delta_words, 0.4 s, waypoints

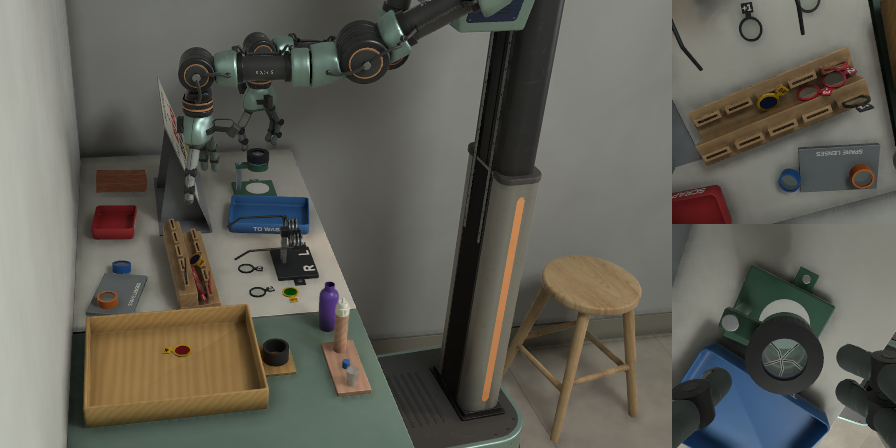R -139 921 1995, 0 100 0, 75 0 66, 62, tips 0 -40 145, 12 39 146, -12 39 146. L -228 829 1595, 0 100 0, -15 0 -99, 126, tips 0 75 145, 12 -74 147, -12 -74 147. Base. Camera 1065, 3 50 87, 100 -6 0

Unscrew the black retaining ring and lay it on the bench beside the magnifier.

R left 1 down 30 cw 10 open 1t500500500i500500500m500500500 L right 0 B500500500
